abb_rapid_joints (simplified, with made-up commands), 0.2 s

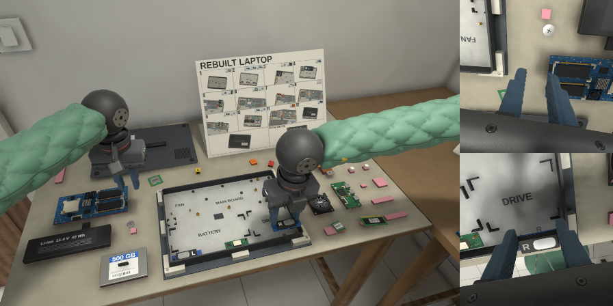R joints 100 29 -100 114 -85 82 -96, 653 18 66, 1 0 -100, 0 -100 0, 46. L joints 103 55 -101 97 97 -88 32, 812 365 107, 0 0 -100, 16 99 0, 25. Torso joints 515. Camera 286 254 635, 72 -20 -66, -26 -97 1
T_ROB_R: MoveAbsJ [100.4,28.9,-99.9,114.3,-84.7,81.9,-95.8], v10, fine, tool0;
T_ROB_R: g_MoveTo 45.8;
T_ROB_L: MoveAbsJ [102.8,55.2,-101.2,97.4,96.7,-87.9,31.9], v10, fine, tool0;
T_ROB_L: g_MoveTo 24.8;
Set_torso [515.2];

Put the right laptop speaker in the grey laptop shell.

T_ROB_R: MoveAbsJ [99.9,29.2,-100.2,114.9,-85.0,81.5,-95.1], v50, fine, tool0;
T_ROB_R: g_MoveTo 36.8;
